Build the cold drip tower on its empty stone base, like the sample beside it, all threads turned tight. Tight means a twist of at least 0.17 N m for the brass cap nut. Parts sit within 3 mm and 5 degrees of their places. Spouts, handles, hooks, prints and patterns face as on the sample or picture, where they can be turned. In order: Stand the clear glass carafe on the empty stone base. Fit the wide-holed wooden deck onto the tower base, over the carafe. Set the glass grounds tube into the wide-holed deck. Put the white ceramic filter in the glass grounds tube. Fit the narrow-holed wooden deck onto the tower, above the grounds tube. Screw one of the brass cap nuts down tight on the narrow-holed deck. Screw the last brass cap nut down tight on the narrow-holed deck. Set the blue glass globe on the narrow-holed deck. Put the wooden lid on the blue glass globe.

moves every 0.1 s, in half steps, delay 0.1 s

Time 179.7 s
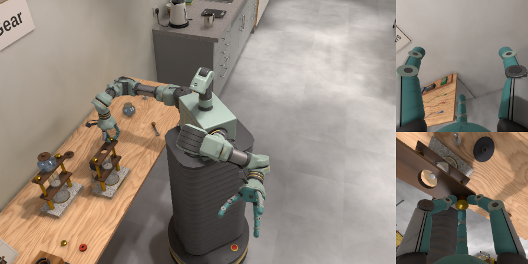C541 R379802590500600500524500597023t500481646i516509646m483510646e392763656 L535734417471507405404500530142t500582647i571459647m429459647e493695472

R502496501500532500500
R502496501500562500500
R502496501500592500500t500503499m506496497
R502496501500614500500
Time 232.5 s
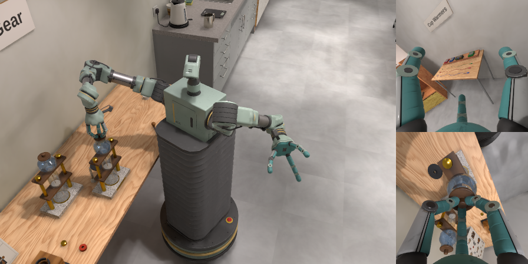C541 R373778572500600500518500402012t500486646i513507646m488507646e361728641 L584734473512507401401500488142t500582647i571459647m429459647e523695506

hold
R501498502
R501500502
R501504502
R501508502
R501512502
R501514502
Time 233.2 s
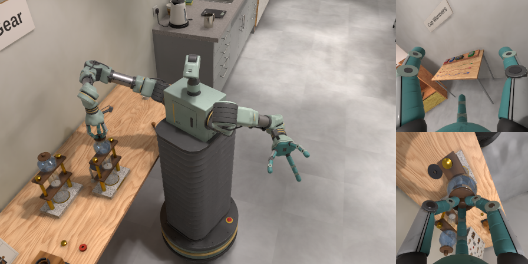C541 R373779572500600500518500402012t500486646i513507646m488507646e361729641 L584734473512507401401500488142t500582647i571459647m429459647e523695506

R501514502
R501510502
hold
R501500502
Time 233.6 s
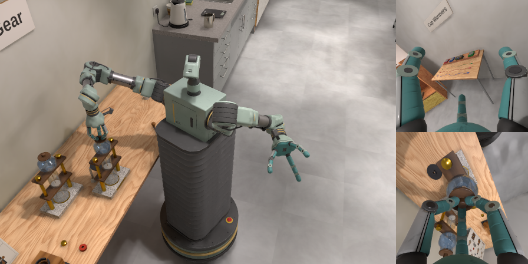C541 R373782572500600500518500402012t500486646i513507646m488507646e360730641 L584734473512507401401500488142t500582647i571459647m429459647e523695506

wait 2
Rt500504498i495497497m506497497
Rt500501500i499500500m501500500
Rt500498500i501501500m499501500
Rt500497500i502501500m497501500
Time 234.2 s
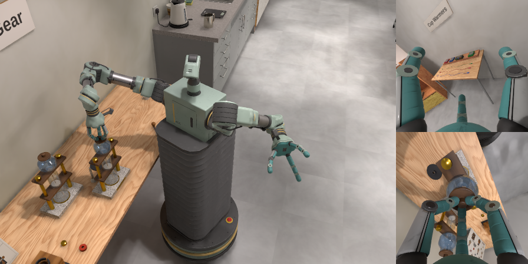C541 R373782572500600500518500402014t500485646i513508647m488507647e360731641 L584734473512507401401500488142t500582647i571459647m429459647e523695506

Rt500496500i503502500m497502500
Rt500494500i505503500m493504500
hold
hold
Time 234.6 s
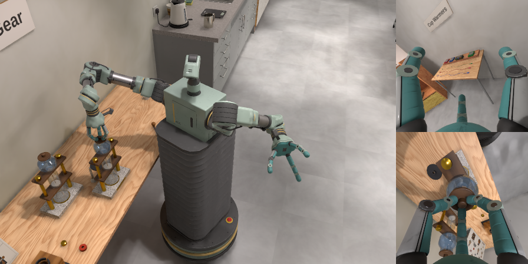C541 R373782572500600500518500402025t500479646i517510647m483510647e360731641 L584734473512507401401500488142t500582647i571459647m429459647e523695506

Ri502501500m498501500
Rt500499500
R502496501
R501490502
R501478502t500492500i507504500m493504500
